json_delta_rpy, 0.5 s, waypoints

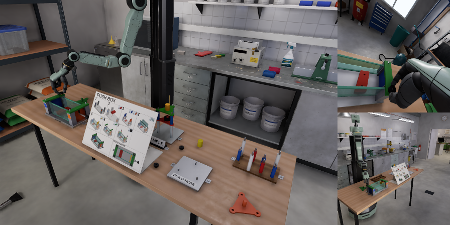R 672 -3 128, 0 0 -100, 100 -7 0, 7, tips 13 37 148, 22 74 149, 9 54 76, -14 51 68. Base. Camera 735 1510 734, -46 -74 -49, -86 52 2

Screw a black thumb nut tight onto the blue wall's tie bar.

{"arm": {"position": {"x": -0.6, "y": -0.7, "z": -0.2}, "rotation": {"roll": 0.0, "pitch": 0.0, "yaw": -8.0}, "grip": 0.00, "thumb": {"thumb_x": 15.1, "thumb_y": 21.1, "thumb_z": -6.0}, "index": {"index_x": 2.0, "index_y": -17.1, "index_z": -6.1}, "middle": {"middle_x": 0.0, "middle_y": -0.2, "middle_z": 0.3}, "ring": {"ring_x": 0.0, "ring_y": 0.0, "ring_z": -0.1}}, "base": {"forward": 0.0, "left": 0.0, "turn_left": -0.1}}
